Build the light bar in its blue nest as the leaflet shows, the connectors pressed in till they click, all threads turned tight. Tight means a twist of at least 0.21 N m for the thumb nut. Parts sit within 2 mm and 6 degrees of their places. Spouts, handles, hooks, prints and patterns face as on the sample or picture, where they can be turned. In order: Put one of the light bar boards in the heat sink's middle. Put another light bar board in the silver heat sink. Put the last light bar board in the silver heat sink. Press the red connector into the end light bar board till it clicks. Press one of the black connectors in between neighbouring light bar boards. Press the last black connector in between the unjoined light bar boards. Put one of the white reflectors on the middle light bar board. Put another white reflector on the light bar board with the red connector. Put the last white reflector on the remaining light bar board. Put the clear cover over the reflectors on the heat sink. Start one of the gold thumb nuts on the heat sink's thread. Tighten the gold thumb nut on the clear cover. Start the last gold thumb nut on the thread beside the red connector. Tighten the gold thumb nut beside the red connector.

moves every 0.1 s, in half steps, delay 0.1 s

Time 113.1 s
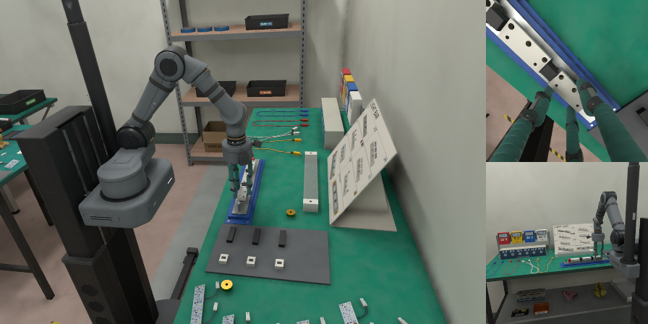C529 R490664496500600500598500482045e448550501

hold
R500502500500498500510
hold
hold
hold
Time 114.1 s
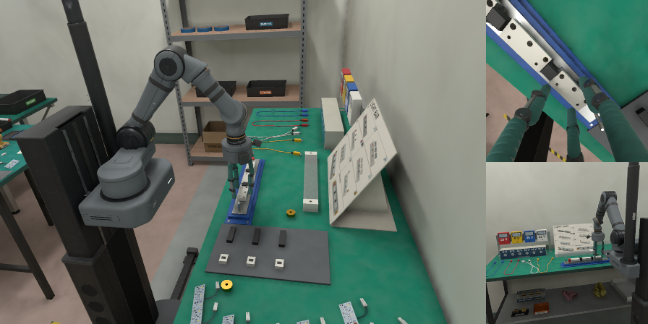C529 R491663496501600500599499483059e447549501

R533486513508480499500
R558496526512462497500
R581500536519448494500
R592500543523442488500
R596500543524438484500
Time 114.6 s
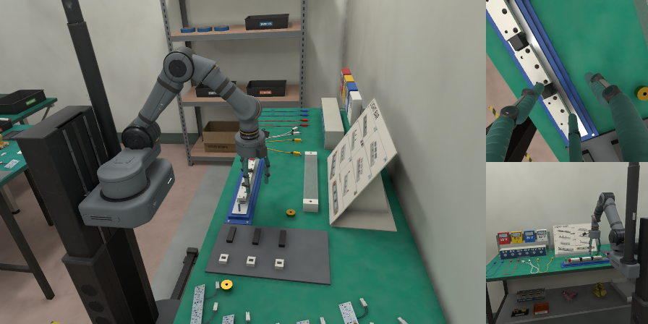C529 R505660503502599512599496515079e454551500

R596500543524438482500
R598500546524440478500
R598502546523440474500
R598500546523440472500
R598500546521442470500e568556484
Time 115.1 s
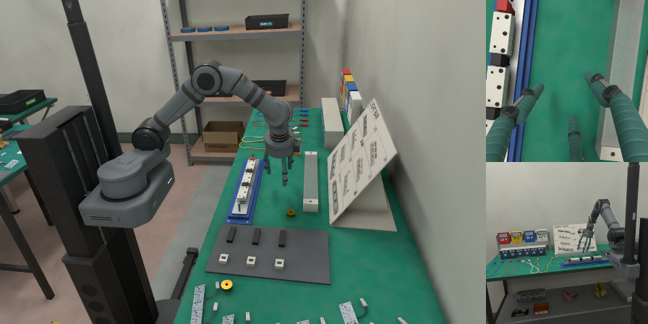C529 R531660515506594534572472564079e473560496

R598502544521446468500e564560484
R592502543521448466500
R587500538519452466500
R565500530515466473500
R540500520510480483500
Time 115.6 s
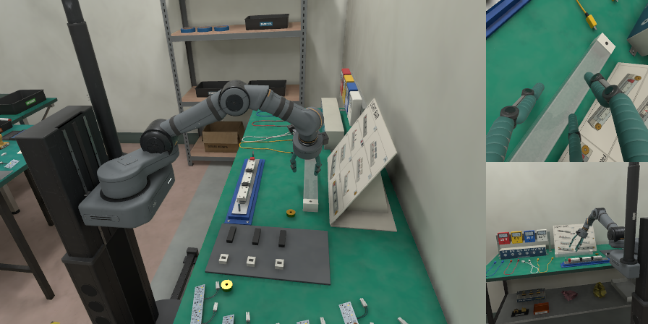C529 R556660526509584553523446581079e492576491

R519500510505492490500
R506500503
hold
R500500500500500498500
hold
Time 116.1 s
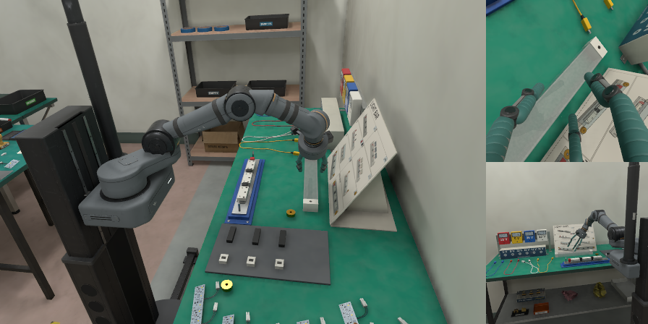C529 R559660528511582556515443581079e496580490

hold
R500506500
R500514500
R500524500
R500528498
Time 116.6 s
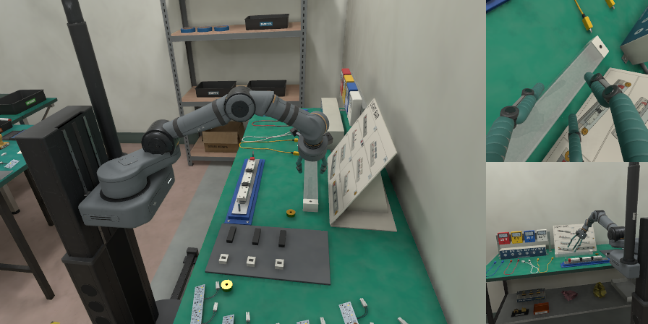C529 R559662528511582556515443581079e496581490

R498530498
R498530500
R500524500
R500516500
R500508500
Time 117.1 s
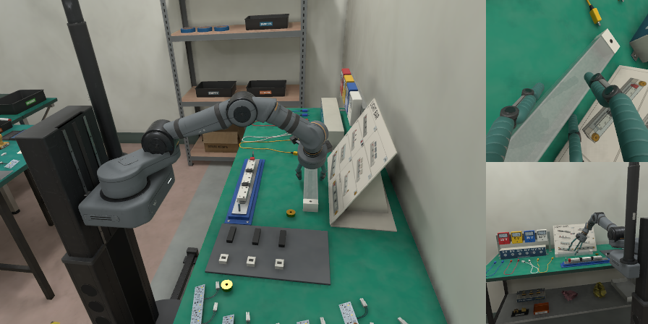C529 R559670528511582556515443581079e497585490

hold
hold
R500500500500500500478
hold
hold
hold
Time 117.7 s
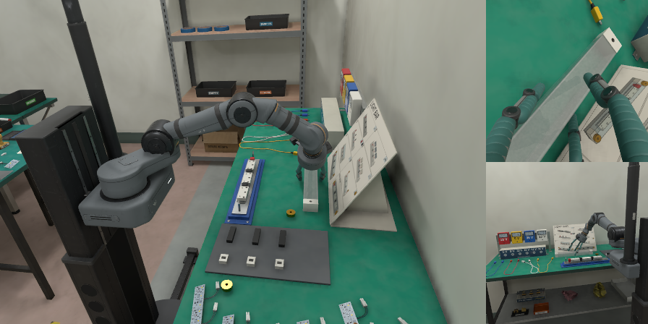C529 R559670528511582556515443581073e498585490

hold
hold
hold
hold
R498484500500500500507
R492466499
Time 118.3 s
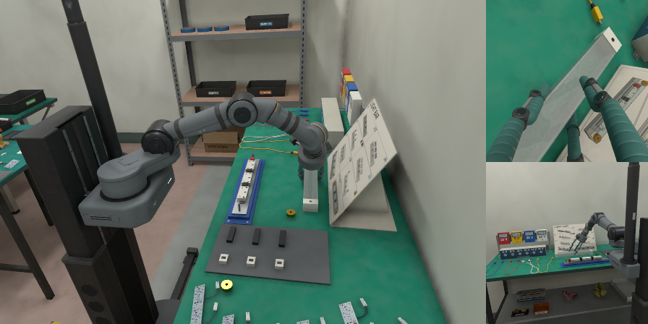C529 R559670528511582556515443581060e498585490

R474444498
R450430497
R426428495e433430510
R408440493
R400464492
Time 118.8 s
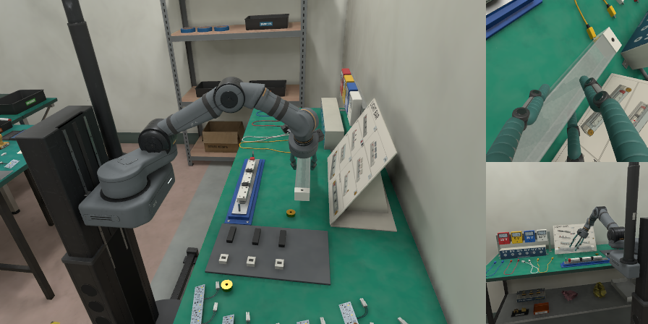C529 R549656527512582556515443581060e487571492

R400486492
R400498490
R398500492500496504500
R396500492
R400502492
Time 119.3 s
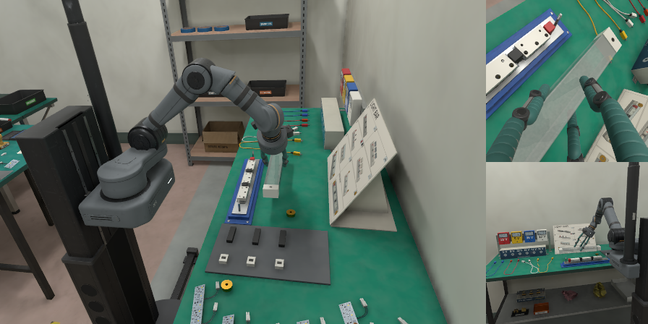C529 R522651525512582556514442580060e466557493

R406502491
R414502492
R436502494
R460504496
R482504498
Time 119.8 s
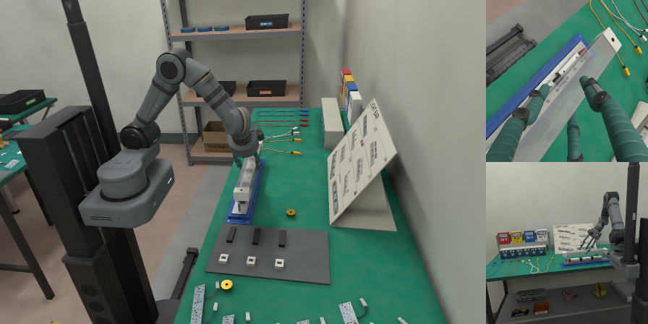C529 R499651523511582556514443581060e450550493

hold
hold
hold
hold
R498500498500498498500
hold
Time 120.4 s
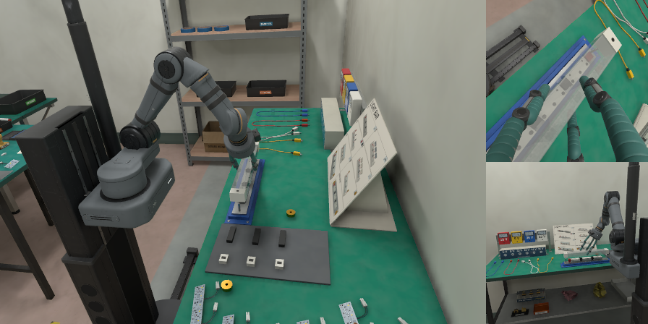C529 R497652523510582556514443581060e449549493

R500502498
R500506500
R500508500
R500510500e502512498
R500512500
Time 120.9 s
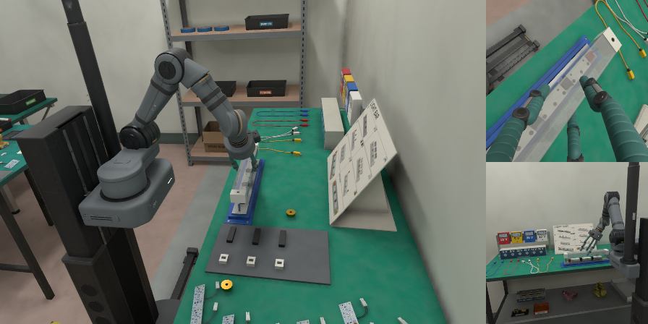C529 R497653523510582556513443581060e450550493

R500512500
R500512500
R500510500
R500508500
hold
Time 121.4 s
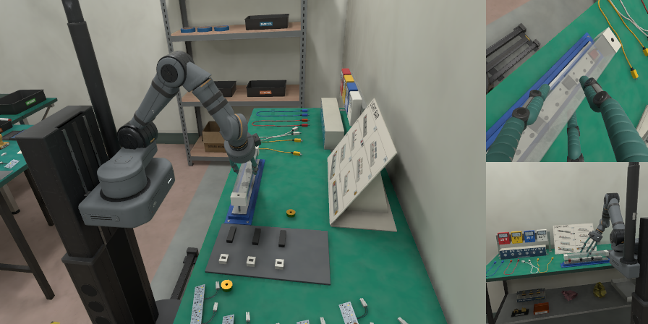C529 R497656523510582556513443581060e451552492

R500502498
hold
hold
R500504500
R500510500
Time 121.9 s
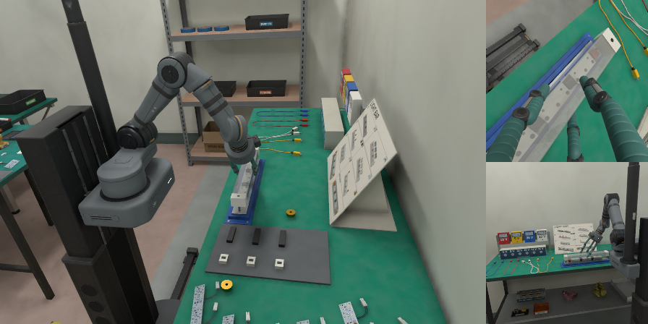C529 R497657523510582556513443581060e452553492

R500514500502500500500
R500518500
R500522500
R500520500
R500516500
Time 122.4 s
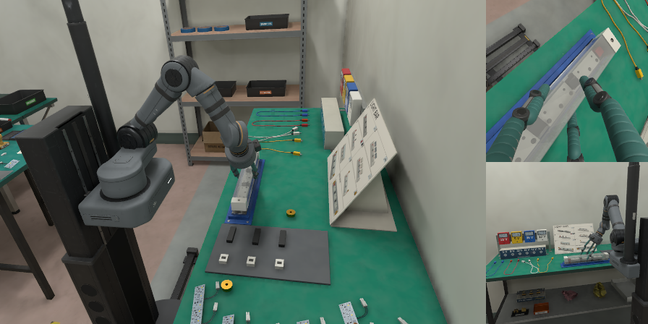C529 R497662523510581557513442580060e454555491

R500512500502500500500
hold
R500502500500500500500
hold
hold
R500502500500500500513
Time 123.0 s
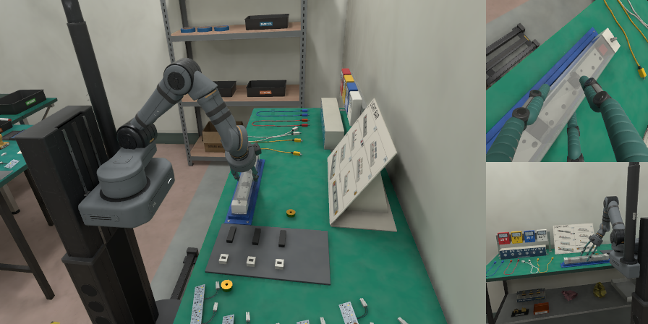C529 R497664523510581558513441580060e456557490

hold
hold
hold
hold
hold
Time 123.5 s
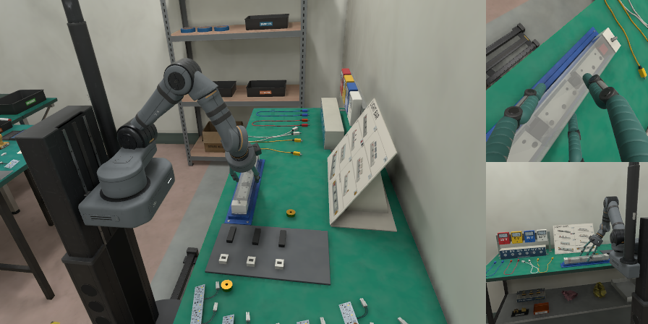C529 R497664523510581558513441580073e456557490

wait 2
R500484500
R498464498
R495446485496498500500
R495440467494498497500
R494458439490494497500
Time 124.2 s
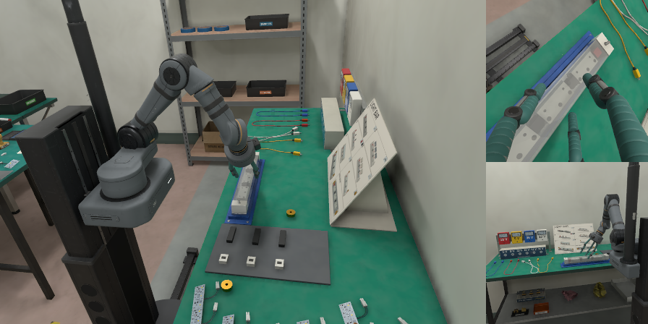C529 R496657521510582557513442581073e452552491

R490482413488490497469
R488496398486488497500
R486500394484488498500
R486500394482488498500e499500470
R486500392482488498500e497504470
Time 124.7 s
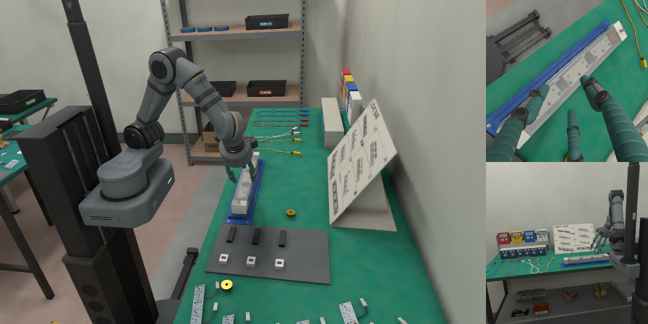C529 R493651499509587548504452587058e448547485

R486502394482488498500
R488502394482488498500
R488500394482488498500
R486500392482488498500
R486500392482488498500
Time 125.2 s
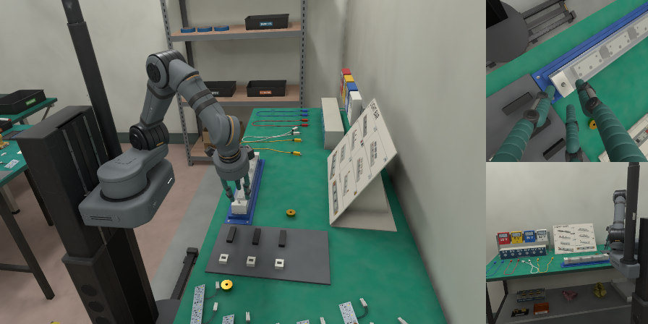C529 R490651470506594534493466594042e448548476

R486500394484486500500
R488500396484486500500
R488504396482488500500
R486512396482488500500
R486524398484488500500e508524459
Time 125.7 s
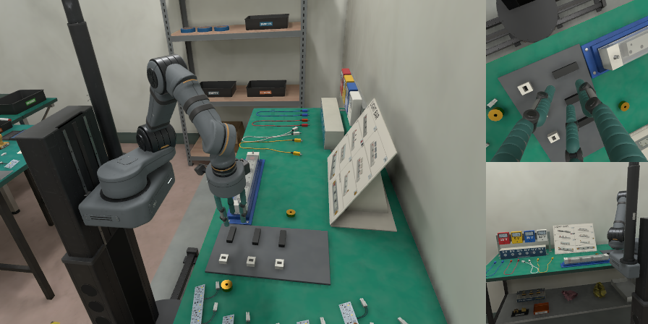C529 R486651441504598520481481596042e451549466

R488538396484488500500
R488550396482488502500
R488554398482488502500
R489552407484488500500
R492538433488492501500
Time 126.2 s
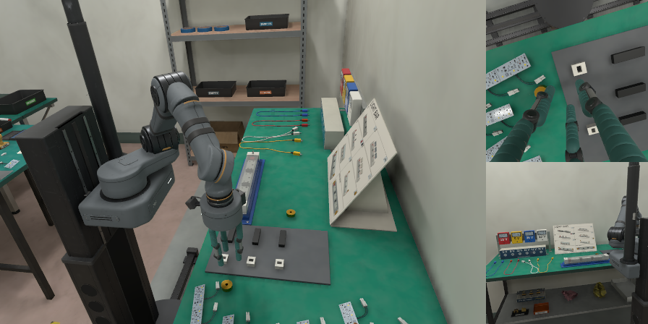C529 R482662412500600506470495595042e455557451

R494526457492496499500
R500512482494498499500
R500504496
hold
hold
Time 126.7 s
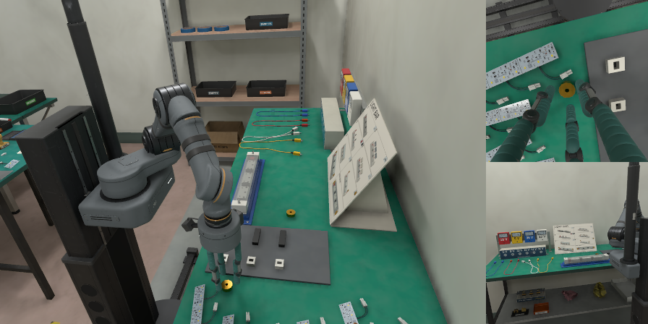C529 R481668402500600499465501594042e457562446

R500504500
R500510500
R500516500
R498520500
R498518500
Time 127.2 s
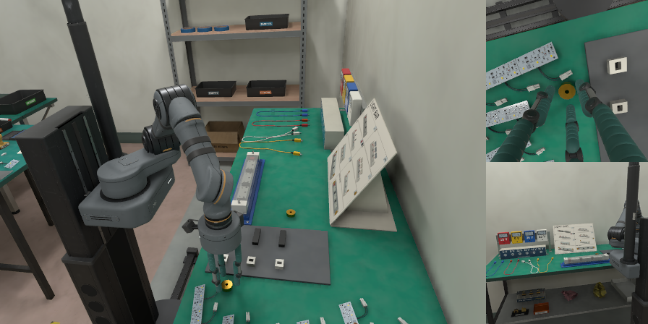C529 R480670402500600499466501594042e457563445

R500512500
hold
hold
R500500500500500500485
hold
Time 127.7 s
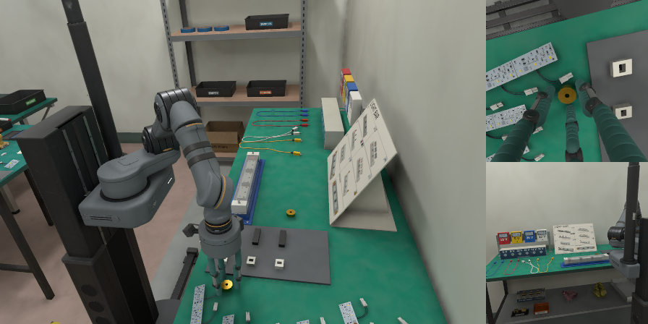C529 R480673402500600499466501594042e457564444

hold
hold
hold
hold
R500500500500500500497
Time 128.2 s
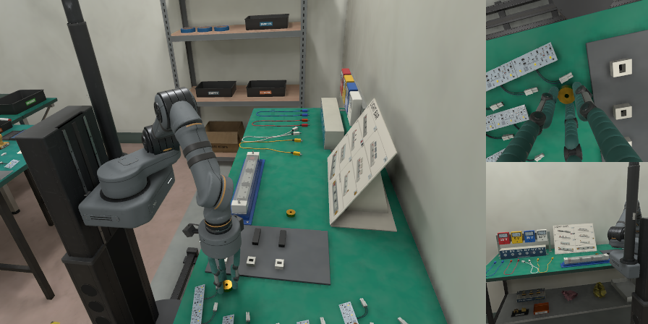C529 R480673402500600499466501594029e457564444

R500500500500500500497
R500500500500500500497
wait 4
R502482504500498500500
R501462510500492500500
R503438530500476500500
R507424555500460500500
R508432579500446500500e477460572
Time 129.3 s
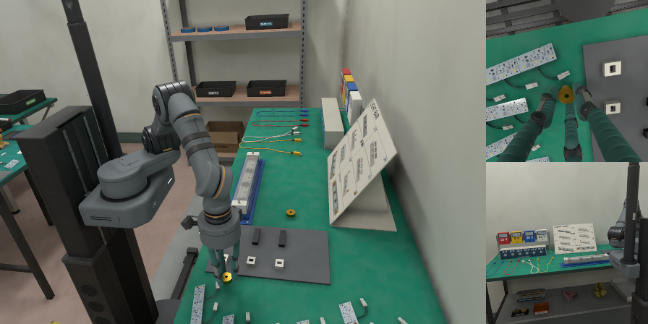C529 R481665405500600499458501591029e456559449

R509452593500434502500
R509474599500428502500
R511492597502428502500
R511502597502428502500
R511502597502430500500
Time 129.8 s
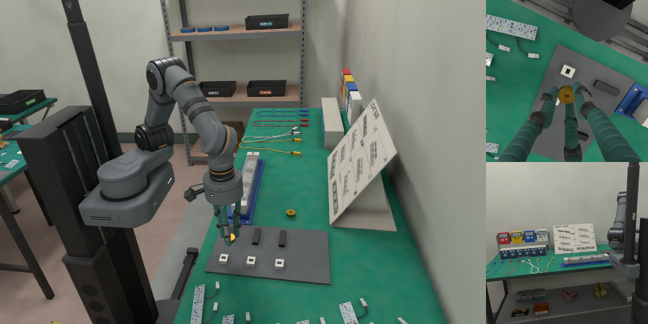C529 R483654429500600498413501550029e450549468

R511498599502430500500
R511498597500430500500
R511500597500428500500
R511500595502430500500
R511500593502432500500
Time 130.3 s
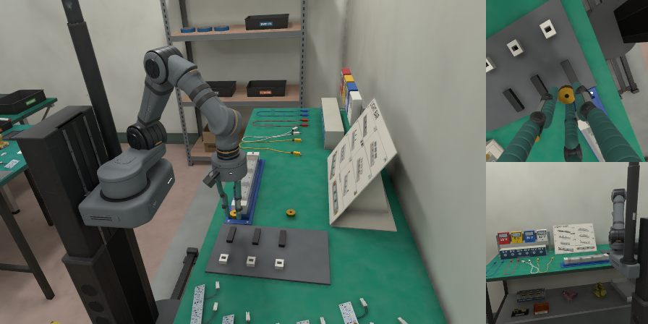C529 R487654456501600498401501484029e445546484

R510500585500438500500
R506500565500454500500e491504529
R504500541502472500500e494506516
R502500516502488500500
R502500502
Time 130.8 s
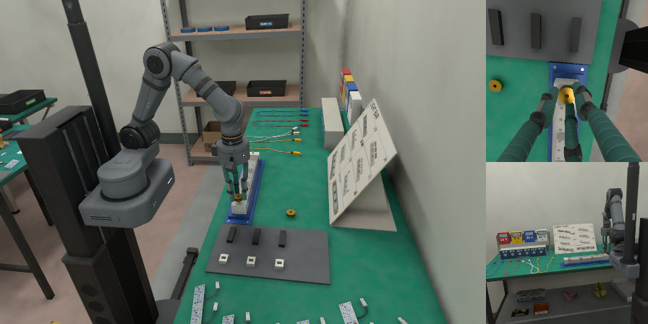C529 R489654476501600499421500439029e443546493

hold
hold
hold
hold
R502504500
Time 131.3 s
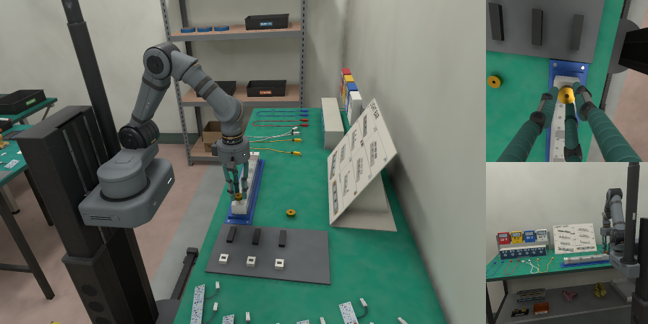C529 R489654477501600499422500438029e443546493

R502506500
R500506500
R498506500
R500506500
hold
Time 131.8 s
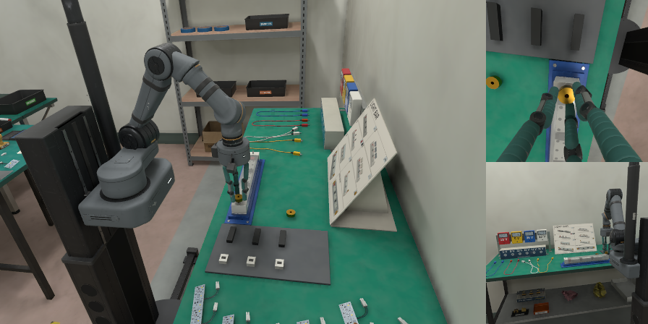C529 R489656477501600499422500438029e444546493

hold
hold
R500504500500500500490
R500510500500506500490
R500508500500546500490
R502502500500588500500
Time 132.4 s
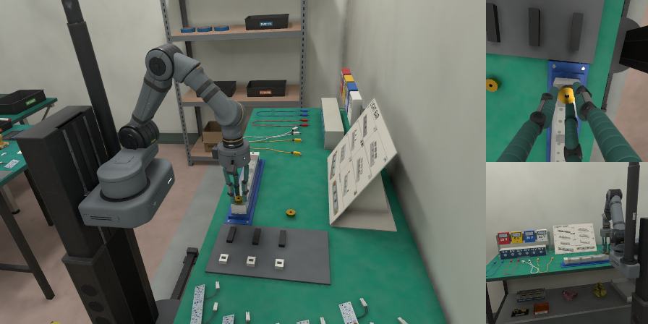C529 R489657476501600499418500443029e444547493

R502502500500606500500
R502502500500608498500
R502502500500610498500
R502502500502610498500e496508498
R502502500502610498500
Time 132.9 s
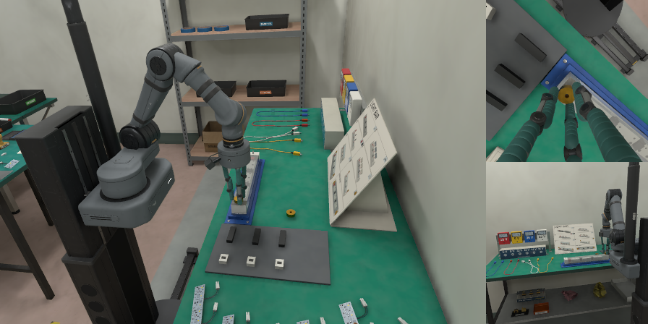C529 R489657477500600499408501538028e445546493

R502500498500610498500
R502500498500610498500
R502500498500610498500
R502500498500610498500
R502500498500610498500
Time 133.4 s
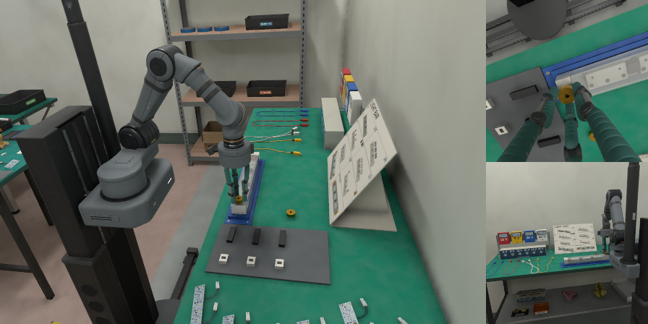C529 R489657477500600500487500599028e445547492

R502500498500610498500e492506499
R502500498498610498500
R500500498498608498500
R500500498498610498500
R500500498498610498500
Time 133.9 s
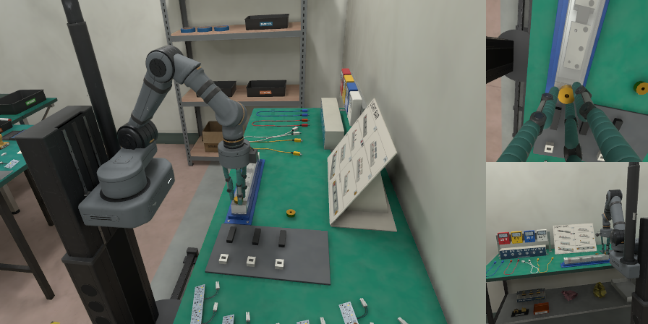C529 R489657477500600500579500562028e445548492

R500500498498610498500
R500500498498610498500
R500500498498610498500
R500500500498610500500e494504503
R500500500500610500500
